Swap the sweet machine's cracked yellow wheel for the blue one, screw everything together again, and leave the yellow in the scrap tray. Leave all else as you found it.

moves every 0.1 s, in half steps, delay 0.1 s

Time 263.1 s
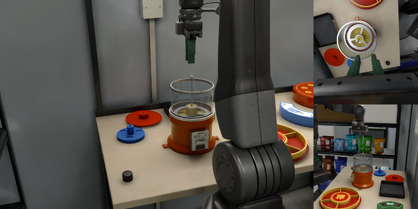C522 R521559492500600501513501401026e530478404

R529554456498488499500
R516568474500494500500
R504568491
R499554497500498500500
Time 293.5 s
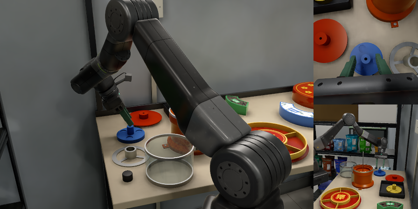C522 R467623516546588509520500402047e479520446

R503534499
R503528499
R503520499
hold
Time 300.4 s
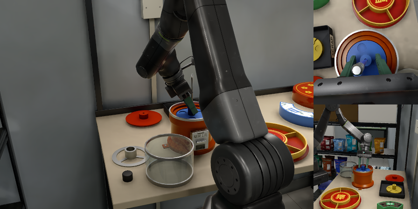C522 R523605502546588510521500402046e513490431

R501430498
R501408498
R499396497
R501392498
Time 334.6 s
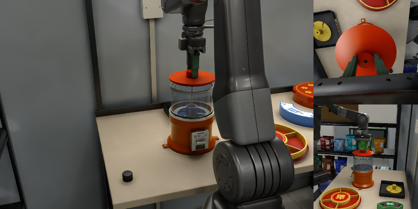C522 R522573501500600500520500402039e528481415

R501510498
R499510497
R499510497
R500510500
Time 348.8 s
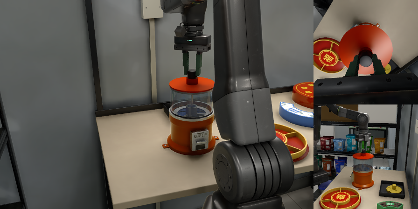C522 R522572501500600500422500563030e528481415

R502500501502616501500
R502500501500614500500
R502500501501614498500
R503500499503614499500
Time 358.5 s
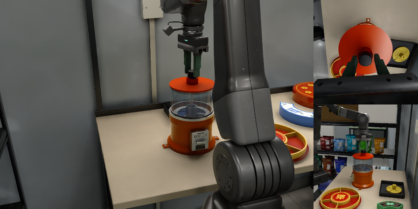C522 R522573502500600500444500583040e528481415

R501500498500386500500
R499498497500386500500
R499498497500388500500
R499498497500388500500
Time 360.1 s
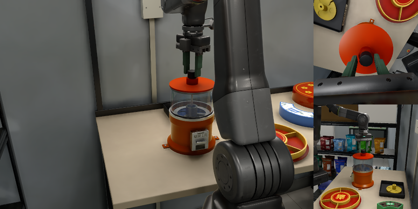C522 R522573502500600500571500430040e528481415

R501500498500388500500
R501500498500394500460
R499500497500432500500
R499498497502474501500
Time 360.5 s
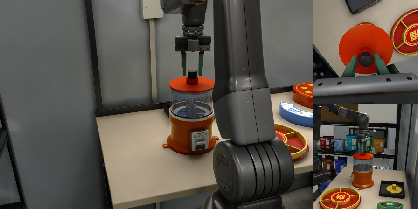C522 R522573502500600499600500500040e528481416

hold
hold
R499498497500500500500
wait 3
R501498498500546500500
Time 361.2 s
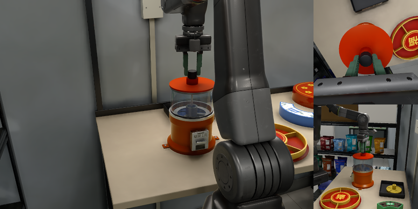C522 R522573502500600500600500505030e528481415

R501498498500592500500
R499498497500612500500
R499498497500614500500
R499498497500614500500
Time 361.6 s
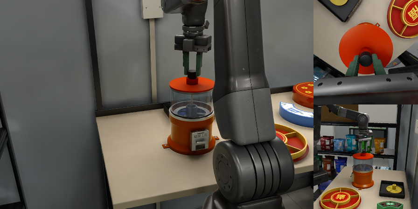C522 R522573502500600500583500444030e528481415

R498498499500612500500
R498498499500612500500
R498498499500612500500
R498498499500614500500
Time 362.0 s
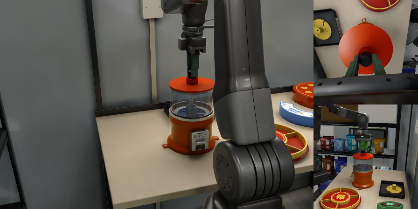C522 R522573502500600500514500401030e528481415

R498498499500614500500
R498498499500614500500
R497498501500612500500
R497498501500612500500
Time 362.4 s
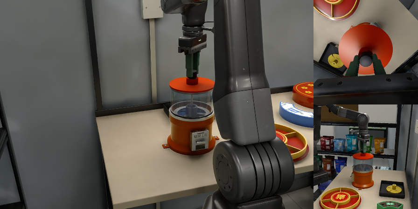C522 R522573501500600500436500423030e528481415

R497498501500614500500
R499498502502614501500
R499498502502612501500
R499498502502612501500
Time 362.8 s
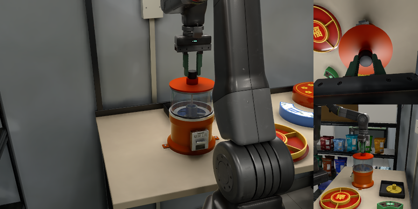C522 R522573501500600500400500496030e528481415

R499498502502614501500
R499498502502614501500
R499498502502612501500
R500498500502612501500
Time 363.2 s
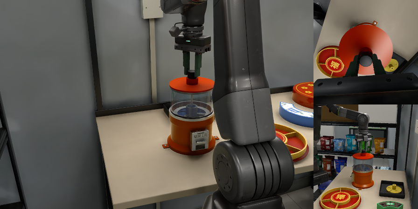C522 R522573501500600500430500571030e528481415

R500498500502614501500
R502498501500614500500
R502498501501614498500
R502498501501612498500
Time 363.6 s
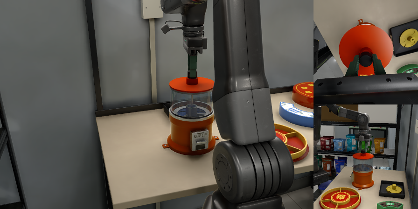C522 R522573501500600500506500600030e528481415

R500498500500612500500
R500498500500614500500
R501498498500606500510
R501498498500568500509
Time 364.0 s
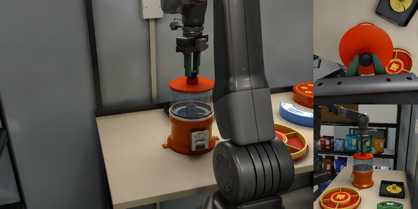C522 R522573502500600500578500563030e528481415

R501498498500526500500
R501498498500506500500
R499500497
hold
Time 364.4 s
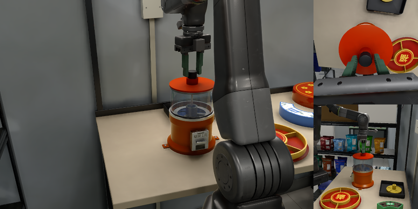C522 R522573502500600500589500545039e528481415

hold
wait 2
R501498498500454500500
R501498498500406500500
R501498498500388500500
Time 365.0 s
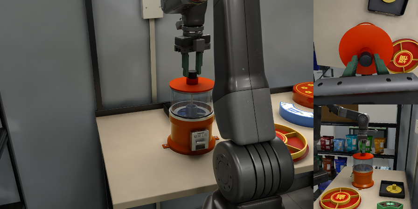C522 R522573502500600500583500556039e528481415

R499500497500388500500
R499500497502388501500
R499498497502386501500
R501498498500386500500
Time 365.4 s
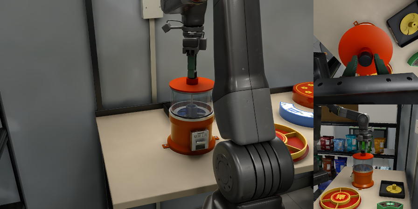C522 R522573502500600500515500599039e528481415

R501498498500386500500
R501500498500388500500
R499498497500388500500
R499498497500388500500
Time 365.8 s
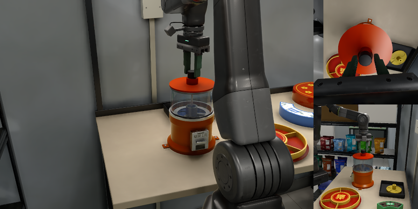C522 R522573502500600500436500577039e528481415

R499498497500386500500
R501500498500386500500
R501500498500388500500
R499498497500388500500
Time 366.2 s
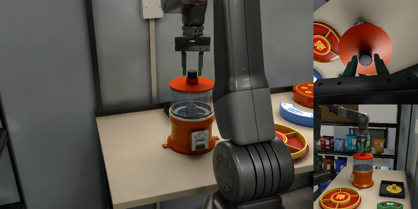C522 R522573502500600500400500504039e528481415

R499498497500386500500
R499498497502386501500
R501500498502388501500
R501498498501388498500
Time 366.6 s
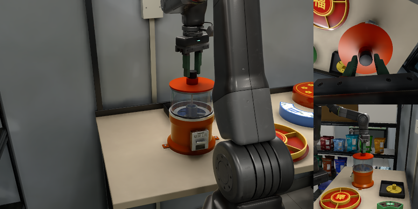C522 R522573502499600500438500422039e528481415

R501498498501386498500
R499500497500386500500
R499500497500388500500
R499498497500388500500
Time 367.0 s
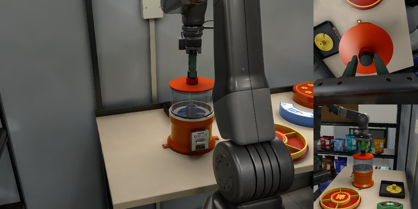C522 R522573502500600500506500400039e528481415

R499498497500386500500
R501498498500386500500
R501500498500388500500
R501500498500388500500
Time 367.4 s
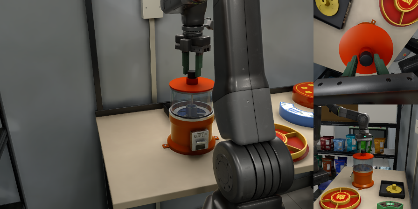C522 R522573502500600500578500438039e528481415

R499498497500394500460
R499498497502432501500
R499498497502474501500
hold
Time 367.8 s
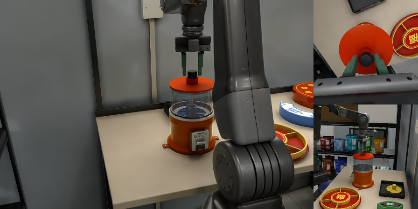C522 R522573502500600500600500503039e528481415

hold
R501498498500500500500
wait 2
R499498497500516500500
R499498497500538500500
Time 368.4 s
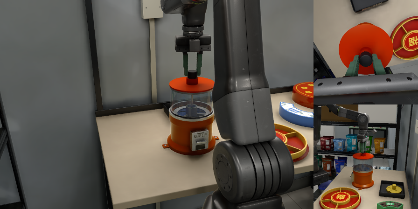C522 R522573502500600500600500504031e528481415

R499500497500570500500
R499500497500596500500
R499500497500606500500
R498500499500608500500
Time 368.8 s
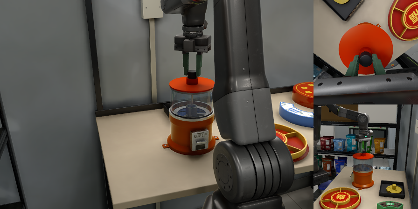C522 R522573502500600500586500450031e528481415

R498500499500610500500
R498500499500610500500
R498500499500610500500
R498500499500610500500
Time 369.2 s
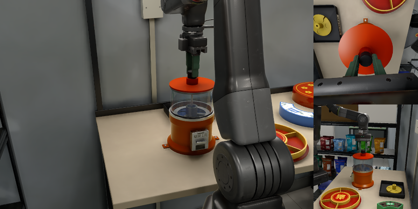C522 R522573502500600500523500403031e528481415

R498500499500610500500
R498500499500610500500
R498500499500612500500
R497500501500612500500
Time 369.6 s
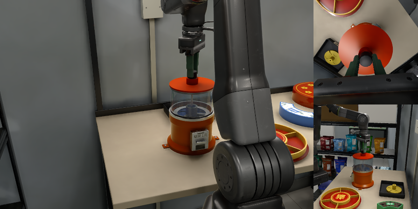C522 R522573501500600500445500416031e528481415

R497500501500610500500
R499500502502610501500
R499500502502610501500
R499500502500610500500
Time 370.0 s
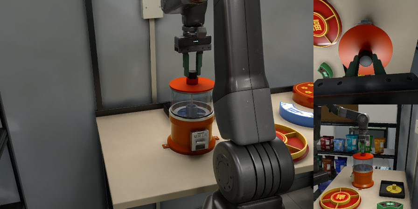C522 R522573501500600500401500483031e528481415

R499500502500610500500
R499500502502610501500
R499500502503610499500
R500500500501610498500
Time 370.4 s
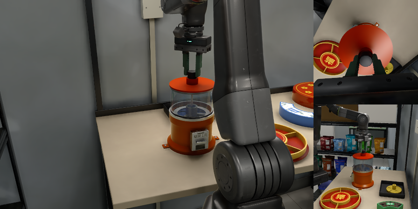C522 R522573501500600500420500560031e528481415

R500500500500610500500
R500500500500610500500
R500500500500610500500
R500500500500610500500
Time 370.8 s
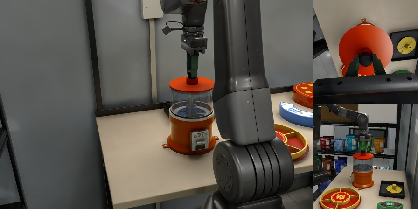C522 R522573501500600500488500599031e528481415

R500500500500610500500
R500500500500610500500
R500500500500610500500
R501500498500604500510
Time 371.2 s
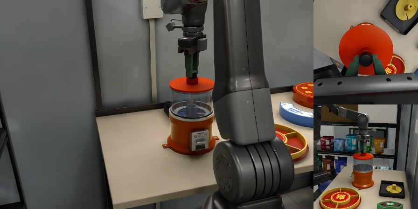C522 R522573502500600500564500577031e528481415

R501498498500566500509
R501498498500526500500
hold
hold
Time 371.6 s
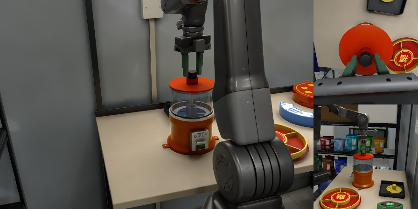C522 R522573502500600500589500545041e528481415

R499500497
hold
hold
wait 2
R501498498500454500500
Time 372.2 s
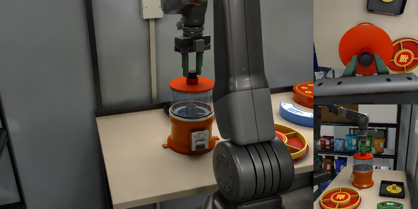C522 R522573502500600500589500546040e528481415

R501498498500408500500
R499498497500390500500
R499500497500388500500
R499500497500386500500
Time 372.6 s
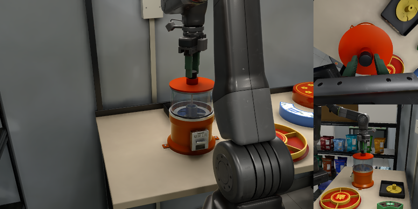C522 R522573502500600500545500590040e528481415

R501498498500386500500
R501498498500386500500
R501498498500388500500
R499500497500388500500
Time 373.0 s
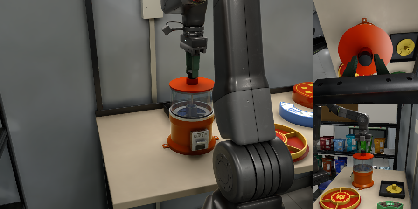C522 R522573502500600500454500589040e528481415

R499500497500388500500
R499498497500386500500
R501498498500386500500
R501498498500388500500
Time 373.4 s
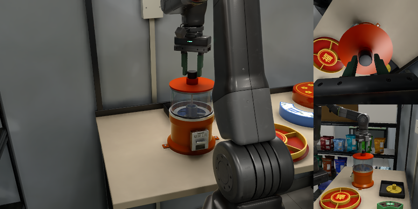C522 R522573502500600500406500535040e528481415

R499500497500388500500
R499500497500386500500
R499498497500386500500
R501498498500388500500
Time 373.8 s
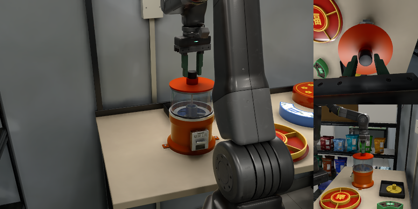C522 R522573502500600500417500445040e528481416

R501498498500388500500
R501500498500388500500
R499500497500386500500
R499498497502386501500
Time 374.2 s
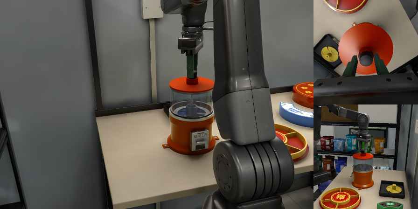C522 R522573502500600500474500403040e528481416

R499498497502388501500
R501498498500388500500
R501500498500386500500
R501500498500386500500
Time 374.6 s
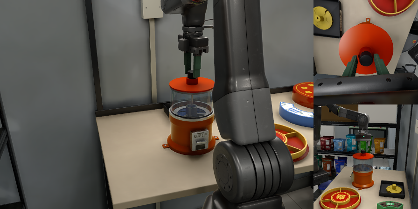C522 R522573502500600500555500416040e528481415

R499498497500388500500
R499498497500388500500
R499498497500394500460
R501498498502432501500
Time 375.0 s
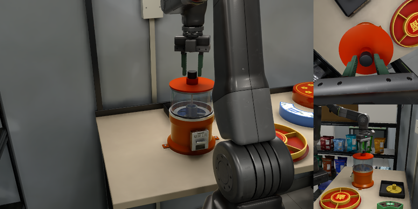C522 R522573502500600500599500484040e528481416

R501498498502474501500
hold
hold
R499500497500500500500
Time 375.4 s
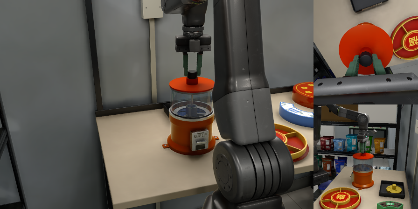C522 R522573502500600500600500505031e528481415

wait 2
R499500497500516500500
R499500497500538500500
R499500497500568500500
R499500497500594500500
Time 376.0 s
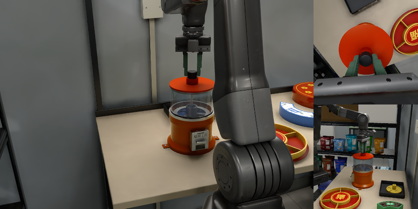C522 R522573502500600500599500485031e528481415

R499500497500608500500
R499500497500610500500
R498500499500610500500
R498500499500610500500
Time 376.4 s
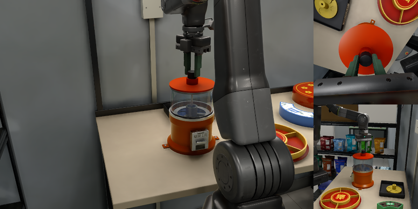C522 R522573502500600500560500420031e528481415

R498500499500610500500
R498500499500610500500
R498500499500610500500
R498500499500606500500
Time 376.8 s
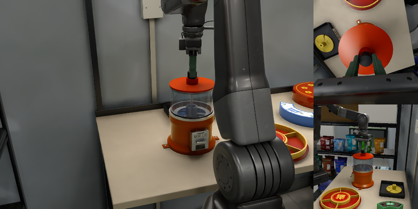C522 R522573501500600500483500401031e528481415

R499500497500500500500
hold
hold
hold
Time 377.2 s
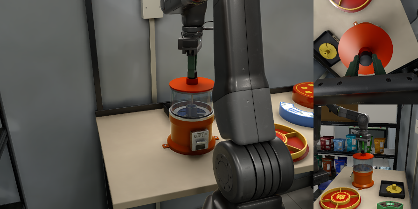C522 R522573501500600500473500404030e528481415

hold
R501498498500502500500
R501498498500518500500
R502498501500534500500
R502498501500538500500
R500498500500532500500
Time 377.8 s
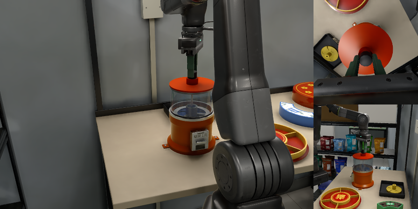C522 R522573501500600500462500407030e528481415

R500498500502524501500
R499498502502518501500
hold
hold
